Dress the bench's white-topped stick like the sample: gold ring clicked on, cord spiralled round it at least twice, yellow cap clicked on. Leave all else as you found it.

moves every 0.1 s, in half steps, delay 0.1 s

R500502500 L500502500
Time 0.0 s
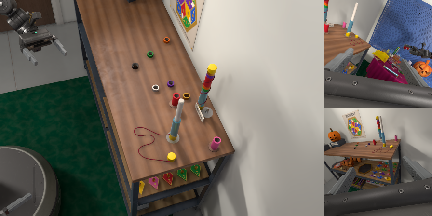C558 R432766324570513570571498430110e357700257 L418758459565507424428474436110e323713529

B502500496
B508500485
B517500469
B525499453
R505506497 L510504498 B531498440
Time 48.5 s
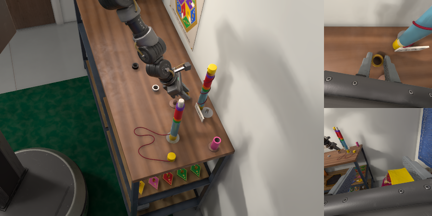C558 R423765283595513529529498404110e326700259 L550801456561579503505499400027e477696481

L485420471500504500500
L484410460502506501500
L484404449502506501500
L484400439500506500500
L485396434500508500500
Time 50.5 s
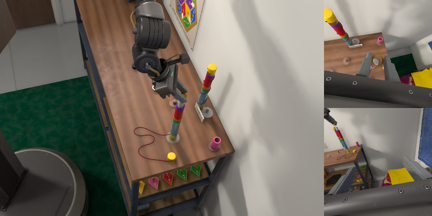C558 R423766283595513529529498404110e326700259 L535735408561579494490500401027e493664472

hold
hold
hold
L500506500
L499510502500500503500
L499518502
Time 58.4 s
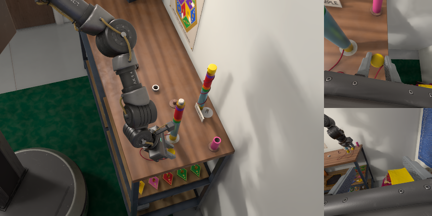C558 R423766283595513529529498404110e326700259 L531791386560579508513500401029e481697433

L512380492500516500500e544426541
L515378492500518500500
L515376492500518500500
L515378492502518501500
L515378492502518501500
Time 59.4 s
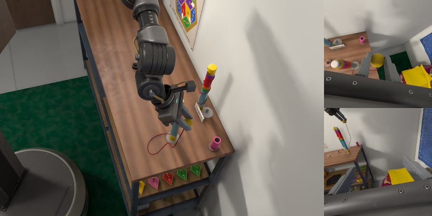C558 R423765283595513529529498404110e326700259 L539732383560579490484500401029e496663450

L587474562497508497500
L578484584497502497500
L561484601498496499500e493478578
L533482611500490500500e489476577
L510482614500486500500e483480581
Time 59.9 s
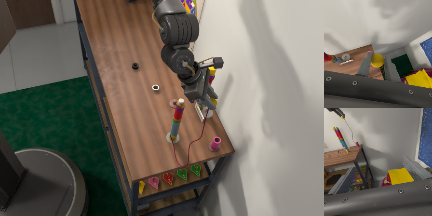C558 R423766283595513529529498404110e326700259 L557724399561578487480499402029e496657466

L481486613502482501500e481482586
L457490608500482503500
L432494594502486504500
L412500577502488504500
L397506551502494504500e479480548
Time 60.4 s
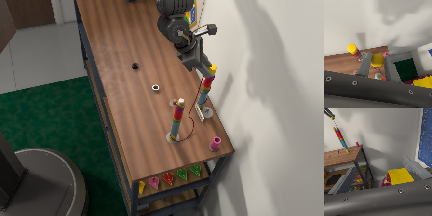C558 R423765283595513529529498404110e326700259 L552720426561579495492499400029e490654487

L387512527500498506500e491462529
L385516496500504506500e505444494
L386518470500510506500e521440463
L398518441502516504500e533438423
L413516420502522504500e537452402
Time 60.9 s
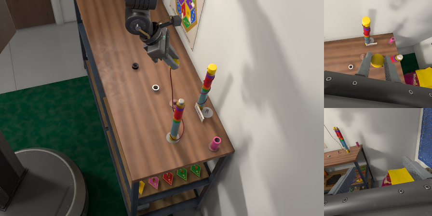C558 R423765283595513529529498404110e325700259 L525722431559581495492499400029e489645491

L435512398502526504500e535466390
L455510387500526503500e527476389
L483504382500526500500e520486401
L507498382500524497500e511494420
L536496391498520499500e507504446
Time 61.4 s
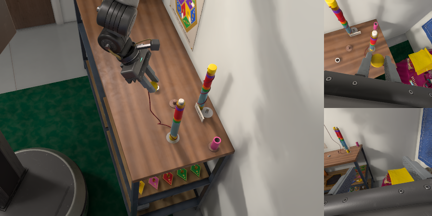C558 R423766283595513529529498404110e326700259 L510725407555582484472500404029e496638466

L562496401497514497500e505508457
L587498421497508495500e504510471
L601502442497502495500
L613508471497496495500
L619512497497492495500
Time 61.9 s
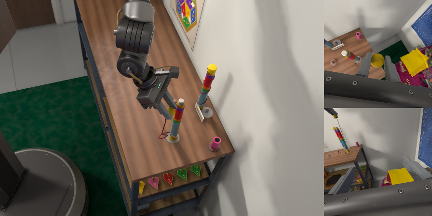C558 R423765283595513529529498404110e326700259 L526724384555580478462500407029e497641454

L617514530498488496500
L609514555498486496500
L592516571498484496500
L572516578500484497500e500504534
L547512567498486499500
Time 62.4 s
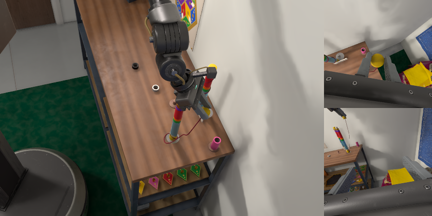C558 R423766283595513529529498404110e326700259 L553727390560578482471500404029e497646458

L527506545498490499500
L510504522
L503502508
hold
hold
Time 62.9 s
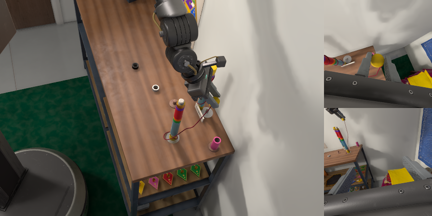C558 R423765283595513529529498404110e326700259 L559728400561578486478499402029e497647462

hold
hold
hold
hold
hold
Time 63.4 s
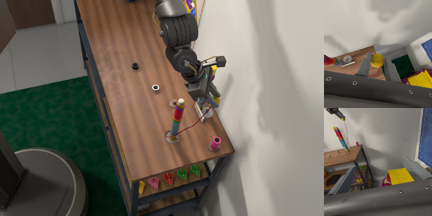C558 R423765283595513529529498404110e325700259 L559728400561578486478499402029e497647462

hold
hold
hold
hold
hold
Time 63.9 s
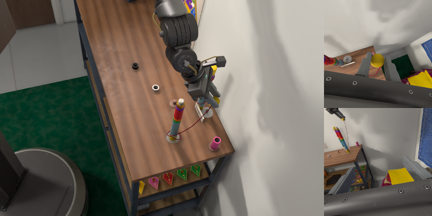C558 R423766283595513529529498404110e326700259 L559728400561578486478499402029e497647462

hold
hold
hold
hold
hold
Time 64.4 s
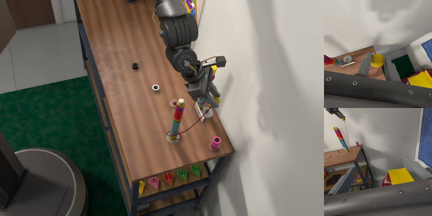C558 R423766283595513529529498404110e326700259 L559728400561578486478499402029e497647462

hold
hold
L501504517500496500500
L503506537500494500500
L499512571502488501500
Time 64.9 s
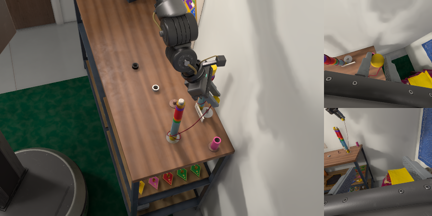C558 R423766283595513529529498404110e325700259 L560728402561578487480499402029e497647463

L488514596502484501500
L468516610500482503500
L448516606500484503500e478492584
L426518589500488503500e477490578
L409518569500490506500
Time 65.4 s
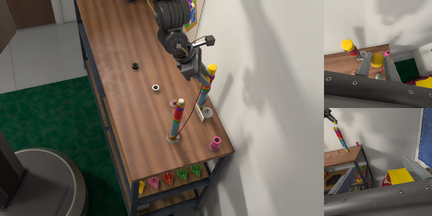C558 R423765283595513529529498404110e326700259 L553732425561579495492500400029e493647479

L391524543
L386526518500500506500
L387530490502506504500
L393530465502512504500
L403532437502518504500e523514440
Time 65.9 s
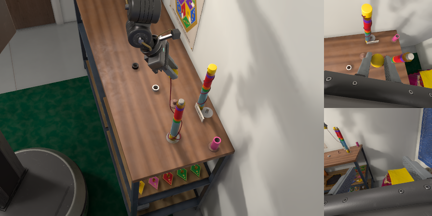C558 R423765283595513529529498404110e326700259 L526737432559581495493499400029e489649490

L419528414500522503500e529512417
L441522394500526503500
L460518384500528500500
L490512380500526500500
L514506383498524499500
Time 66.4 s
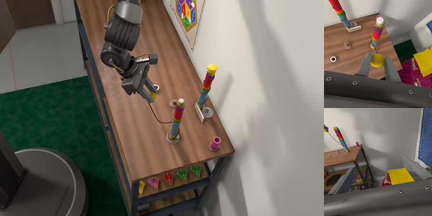C558 R423766283595513529529498404110e326700259 L510742408555582484473500404029e495654471

L543498392498518499500e510496440
L565494403498514496500e508492448
L590492424497506495500e504490461
L605496446e501494472
L617496477497496495500e500494487
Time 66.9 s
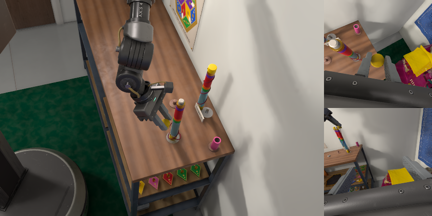C558 R423766283595513529529498404110e326700259 L524742385555580478462500407029e497655455

L621498504497492495500
L617500536498486496500
L608500559498482496500
L593500586498480496500
L573500603500480497500
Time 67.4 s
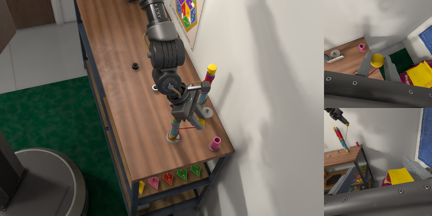C558 R423766283595513529529498404110e325700259 L552741389559578482471500404029e497655454

L542502616500480500500
L517502621500478500500e491484577
L486502620499480502500
L460500613500482503500
L432504600502486504500
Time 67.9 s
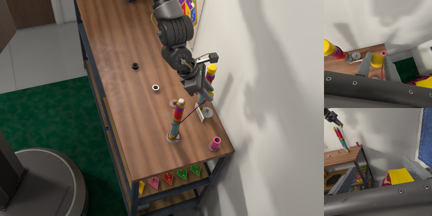C558 R423765283595513529529498404110e326700259 L557741418562578492488499401029e495654471

L415504580502490504500
L397506551502498504500e476488561
L389508521500504506500
L391512482500510506500
L400514450500514506500
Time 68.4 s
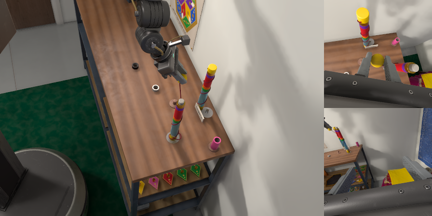C558 R423765283595513529529498404110e326700259 L534742432559580495492499400029e489652489

L419514417502518504500
L445512399500518503500e529504411
L478502397500516500500
L508486412500510500500
L532466445500504497500
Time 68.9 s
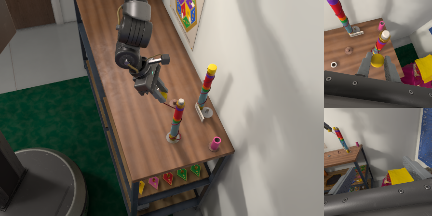C558 R423766283595513529529498404110e326700259 L520743411557581487478500402029e494654475

L545454478500500494500
L556460503497498495500
L558474513498498496500
L548490512
L533498508
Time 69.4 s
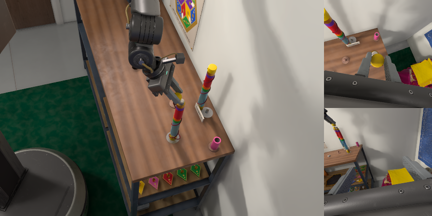C558 R423765283595513529529498404110e326700259 L532735408559580487479500402029e495649471

L516502503
L506502500
hold
hold
hold
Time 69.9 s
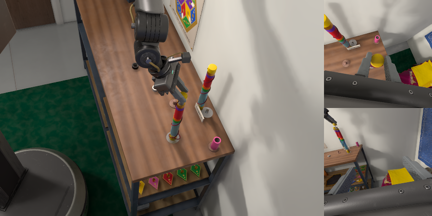C558 R423765283595513529529498404110e326700259 L535734408559579487478500402029e495649473

L500506500
L500512500
L500520500
L500526500
L500528500
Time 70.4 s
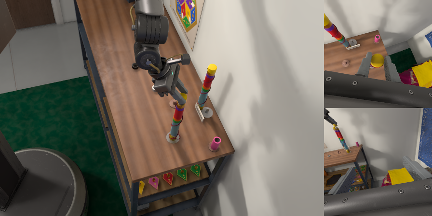C558 R423766283595513529529498404110e326700259 L535737408559580487478500402029e495651473

L500530500
L500528500
L500526500
L502530501e501506496
L503530500
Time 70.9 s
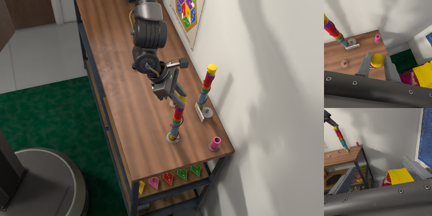C558 R423765283595513529529498404110e326700259 L535741408561578487479500402029e495654472

hold
L502532501
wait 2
L500518500500502506500
L499508502500502506514
L500506500
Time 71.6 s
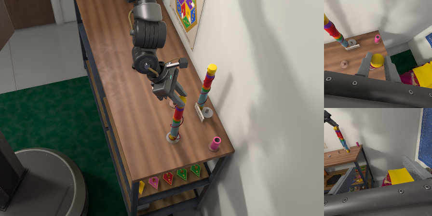C558 R423765283595513529529498404110e326700259 L535741408561578487479500402029e495654472

hold
hold
L496500502500500500516
L492500503
L485502505
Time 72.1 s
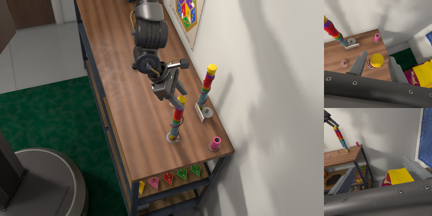C558 R423765283595513529529498404110e325700259 L535741408560579486478500402057e495653472

L471502509
L454500513500500500540
L432500523500500500540
L420502528500500500537
L420504531e498496509
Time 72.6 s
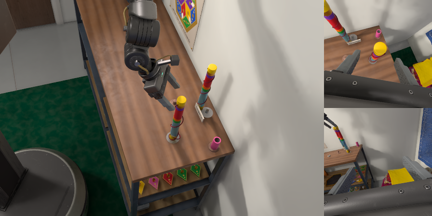C558 R423765283595513529529498404110e326700259 L526740411560579486478500402088e494654475

L431506530e499494502
L453504523
L468506515
L486504507
hold
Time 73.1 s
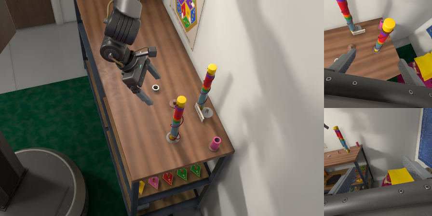C558 R423765283595513529529498404110e326700259 L511741417560579486478500402104e494654477

hold
hold
hold
hold
L500502500
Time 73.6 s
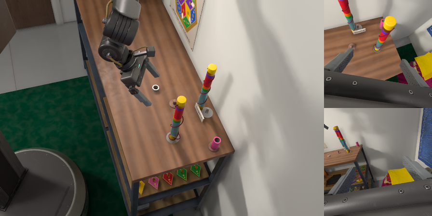C558 R423765283595513529529498404110e326700259 L510741417560579486478500402110e494654476

hold
hold
hold
hold
hold
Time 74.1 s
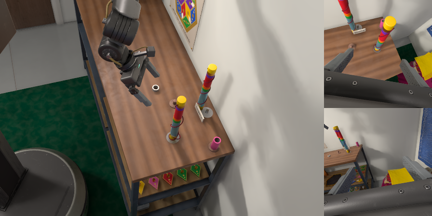C558 R423765283595513529529498404110e326700259 L510741417560579486478500402110e494654476

done
